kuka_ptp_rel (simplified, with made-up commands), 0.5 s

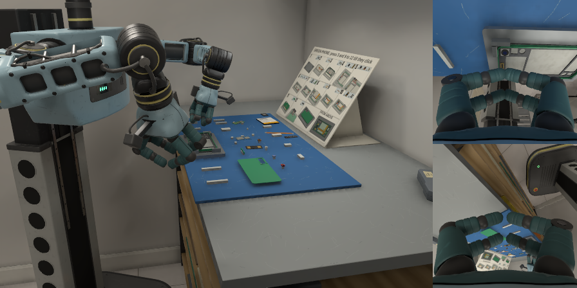R joints 78 84 -66 112 108 -88 -140, 418 -320 139, 7 33 -94, -98 19 0, 4, tips 19 -10 109, 19 10 109, -19 9 109, -19 -10 109. L joints 74 64 -78 129 -77 92 1, 305 176 55, -31 -15 -94, 44 -90 0, 0, tips 19 5 108, 19 -6 108, -19 -6 109, -19 6 109. Torso joints 650. Base. Camera 651 -918 401, -23 91 -33, 97 24 -1

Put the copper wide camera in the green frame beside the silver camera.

R: PTP_REL {A1 -0.01, A2 -0.04, A3 -0.01, A4 -0.06, A5 -0.01, A6 0.00, A7 -0.03}
R: GRIP(3.9)
L: PTP_REL {A1 0.55, A2 -2.79, A3 0.30, A4 -6.30, A5 0.06, A6 1.33, A7 -2.27}
L: GRIP(5.5)
L: SET_thumb({thumb_x 0.0, thumb_y 9.4, thumb_z 2.3})
L: SET_index({index_x 0.0, index_y -10.4, index_z 3.6})
L: SET_middle({middle_x 0.0, middle_y -11.3, middle_z 3.6})
L: SET_ring({ring_x 0.0, ring_y 12.3, ring_z 4.2})
